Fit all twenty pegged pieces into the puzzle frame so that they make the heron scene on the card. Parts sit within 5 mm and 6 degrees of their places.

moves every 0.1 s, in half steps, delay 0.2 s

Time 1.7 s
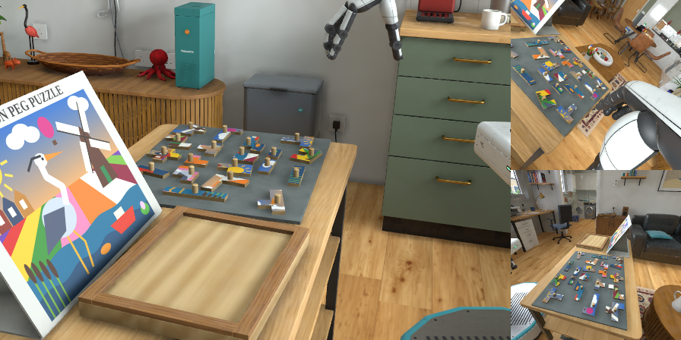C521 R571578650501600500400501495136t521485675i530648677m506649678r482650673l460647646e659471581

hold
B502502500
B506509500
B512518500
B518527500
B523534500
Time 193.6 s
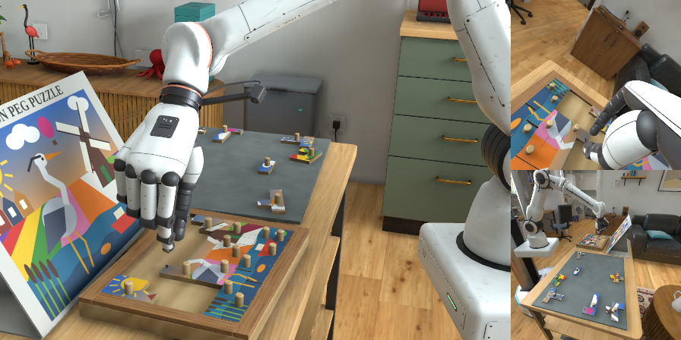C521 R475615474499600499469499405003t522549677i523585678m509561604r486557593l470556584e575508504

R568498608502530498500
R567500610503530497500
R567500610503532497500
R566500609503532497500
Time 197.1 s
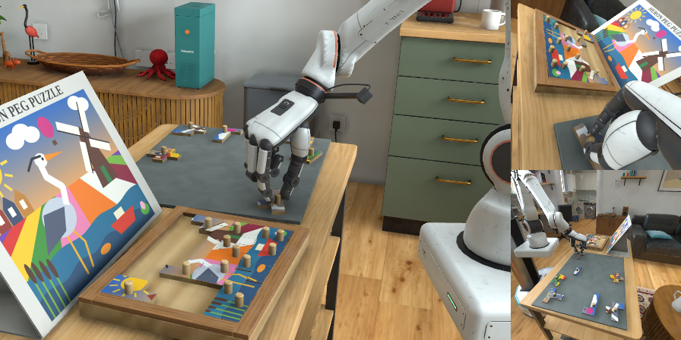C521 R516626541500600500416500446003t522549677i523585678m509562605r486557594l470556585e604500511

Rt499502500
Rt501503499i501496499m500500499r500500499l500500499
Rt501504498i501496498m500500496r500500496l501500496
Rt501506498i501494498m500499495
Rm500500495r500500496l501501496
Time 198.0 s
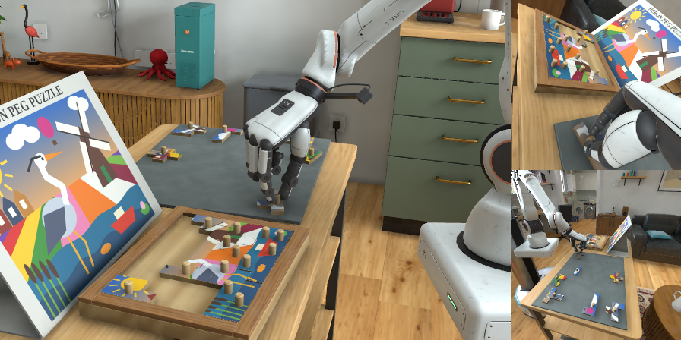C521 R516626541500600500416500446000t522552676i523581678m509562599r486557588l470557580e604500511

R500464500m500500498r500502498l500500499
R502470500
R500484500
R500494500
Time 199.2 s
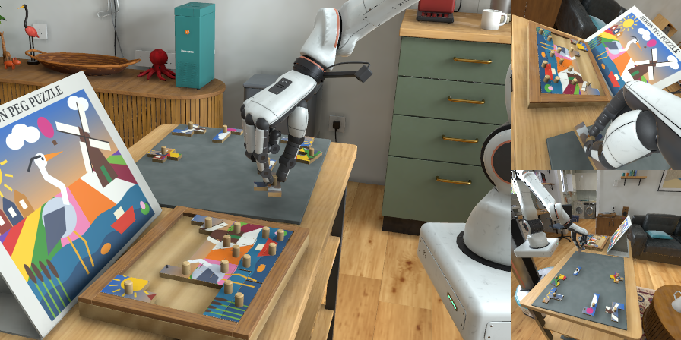C521 R513614536500600500414500449000t522552677i523581678m509562595r486559585l469557577e610499505

R440492404500514502500
R440498404500514502500
R440500402499514504500
R442498405499514504500
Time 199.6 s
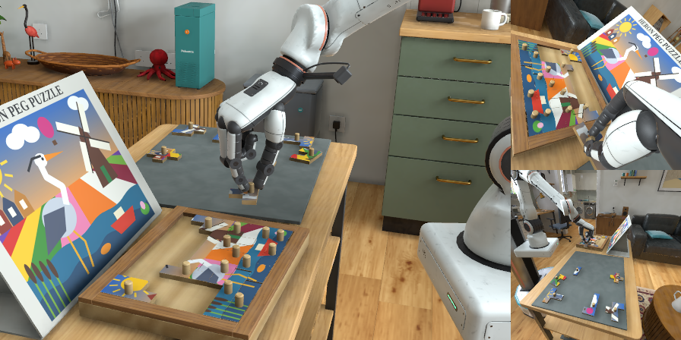C521 R501612518501600500410501457000t522552677i523581678m509562595r486559585l469557577e612499503

R438496402499514504500
R442498405499514504500
R446500412499514504500
R455504428497510503500
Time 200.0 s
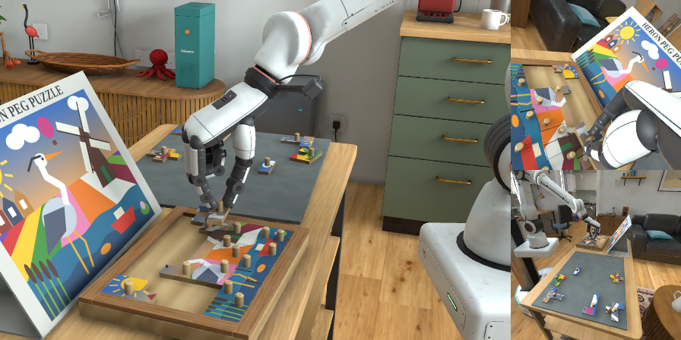C521 R488612498502600501406502467000t522552677i523581678m509562595r486559585l469557577e607499503

R467510447497508503500
R479518465
R490522481499502504500
R499524496
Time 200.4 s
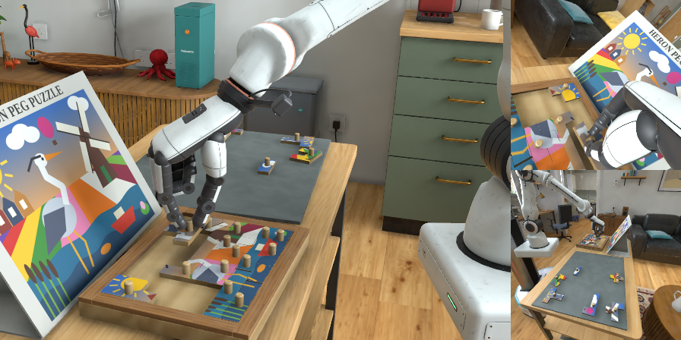C521 R478613482502600501403502474000t522552677i523581678m509562595r486559585l469557577e599500501

R502516502
R502510502
hold
Rt501506499i500496499
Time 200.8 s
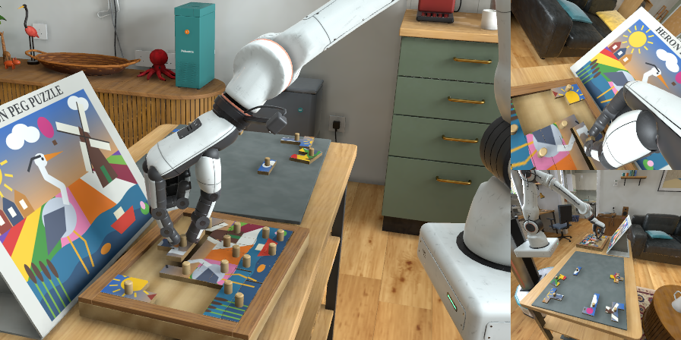C521 R476618479500600500403500475000t522552677i523581678m509562595r486559585l469557577e596501500

hold
hold
hold
R502500502500502500500
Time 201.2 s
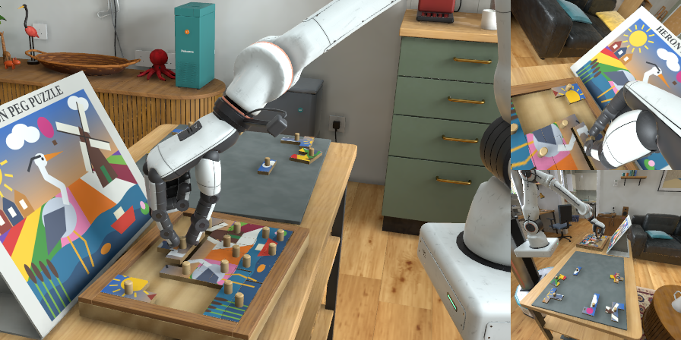C521 R476619479500600500403500475000t522552677i522581678m509562595r486559585l469557577e595501500

R501500504500504500500
R502502502
R502504500
R502506500
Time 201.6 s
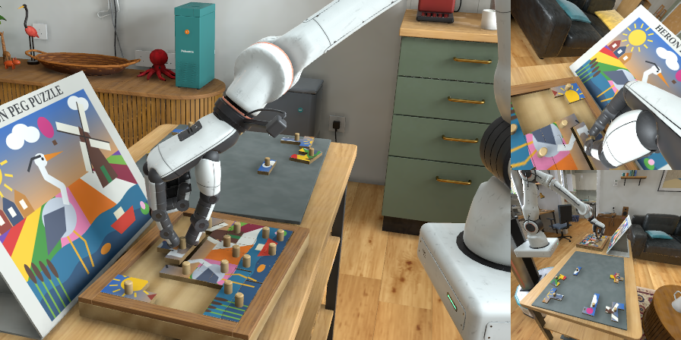C521 R476619480500600500403500477000t522553677i522582678m509562595r486559585l469557577e595501500

R502506500
R504506499
R505504495500502500500
R505502495
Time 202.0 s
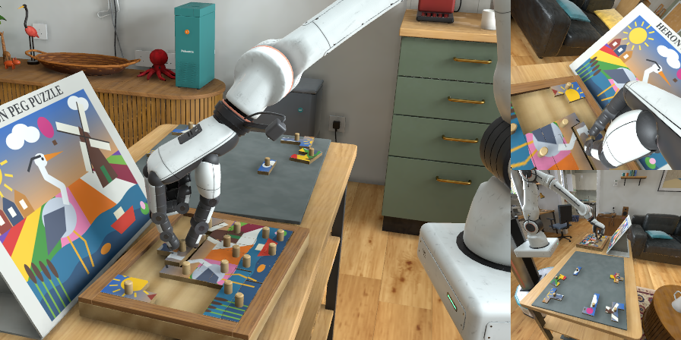C521 R476620480500600500403500477000t522553677i522582678m509562595r486559585l469557577e595501500

R502502498
hold
hold
hold
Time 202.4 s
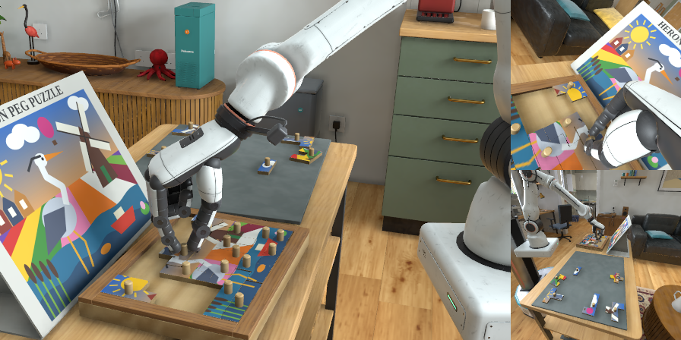C521 R477621479500600500402500478000t522553677i522582678m509562595r486559585l469557577e595501500

hold
R502498500500498500500
hold
R504498501500496500500
hold
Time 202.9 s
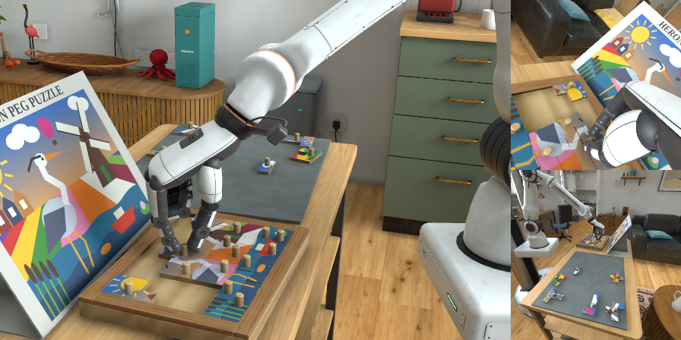C521 R477621479500600500403500477000t522553677i522582678m509562595r486559585l469557577e594501500

R502500500
R500502500
hold
hold
Rt501504499i501496499
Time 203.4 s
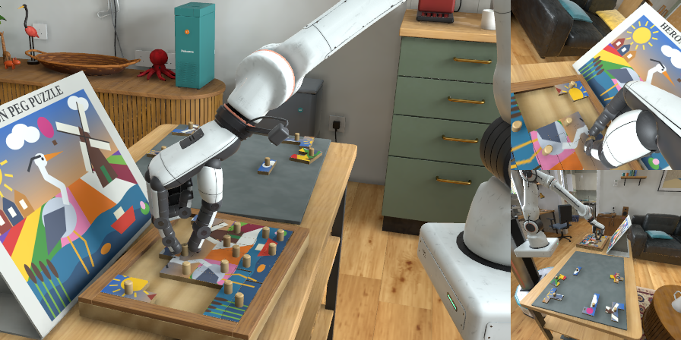C521 R477622479500600500403500476000t522552677i522581678m509562595r486559585l469557577e594501500

Rt500501500i500499500
Rt500499500i500501500
Rt500499500i500501500
Rt500498500i500502500
Rt500498500i499503500
Rt500497500i499504500
Ri499503500
Rt500497500i500501500
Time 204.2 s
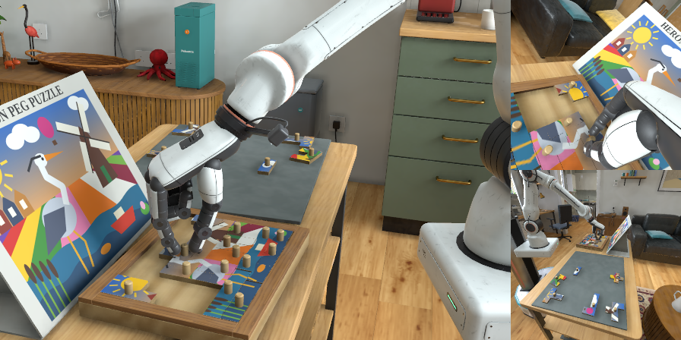C521 R477622479500600500403500476002t521550677i523583679m509562595r486559585l469557577e594501500

hold
hold
Rt501499500
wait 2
R502496500
R502490500t500501500
R502482502m500500503r500499502l500499502
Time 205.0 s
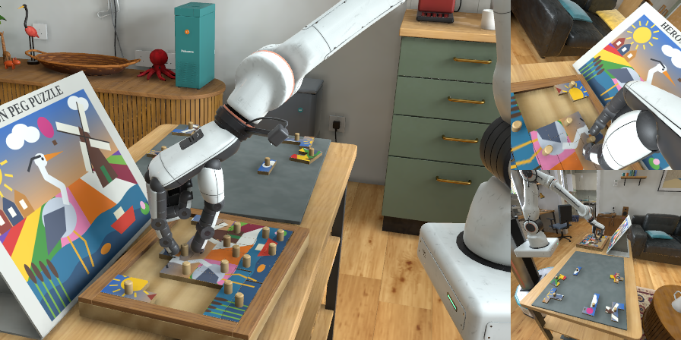C521 R477622479500600500403500476006t522547677i522585678m509562595r486559585l469557577e594501500

R502470511m500498505r500499503
R501466525t499501500i500499500m500498505r499501505l500500502
R499474557m500499505r499501505l501500502
R497486587r500500503l501500502
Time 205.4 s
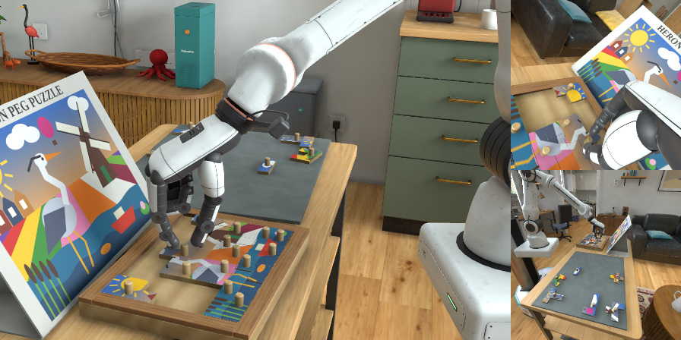C521 R477618479500600500403500476005t522548677i522585678m509562598r486558586l469556579e596500500

R496494610m499501503r500499502l501500502
R495498620500502500500m499501502r500499502l500500502
R498500625m499501502l500500503
R498500627m500501502r500499502
